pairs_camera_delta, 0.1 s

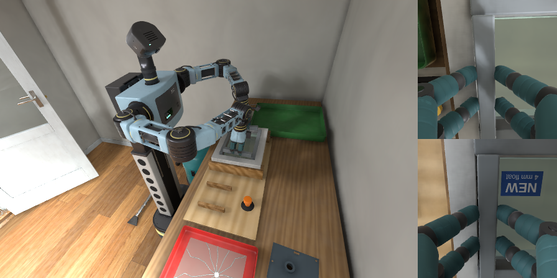R 137 55 934, 2 77 64, 32 -61 72, 13, tips 19 -14 131, 19 15 131, -19 15 131, -19 -14 131. L 204 -74 1086, 20 79 57, -38 60 -70, 13, tips 19 13 131, 19 -16 131, -19 -15 131, -19 14 131. Base. Camera 756, -11 -78 -61

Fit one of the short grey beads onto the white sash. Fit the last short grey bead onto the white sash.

R: position x=+1 y=+6 z=+4 rotation rx=-1.8 ry=+2.9 rz=-3.7 grip=-13 thumb thumb_x=+0 thumb_y=+9 thumb_z=-3 index index_x=+0 index_y=-14 index_z=-6 middle middle_x=+0 middle_y=-14 middle_z=-5 ring ring_x=+0 ring_y=+13 ring_z=-5 | L: position x=+1 y=+6 z=+5 rotation rx=+1.7 ry=-3.1 rz=+3.7 grip=-13 thumb thumb_x=+0 thumb_y=-10 thumb_z=-4 index index_x=+0 index_y=+16 index_z=-6 middle middle_x=+0 middle_y=+16 middle_z=-7 ring ring_x=+0 ring_y=-13 ring_z=-5 | base forward=+0 left=+0 turn_left=+0.0
